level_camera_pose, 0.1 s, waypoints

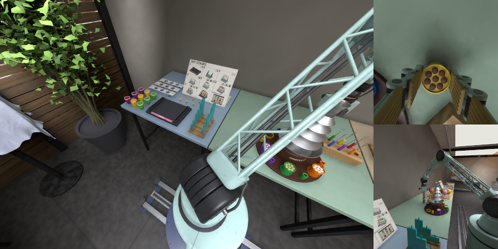R 827 635 562, 0 100 0, 100 0 -2, 50. Base. Camera 1443, 0 73 68, 100 0 0
R707659391500600500600500498050 B500500500

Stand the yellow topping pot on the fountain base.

R706656391500600500600500498048
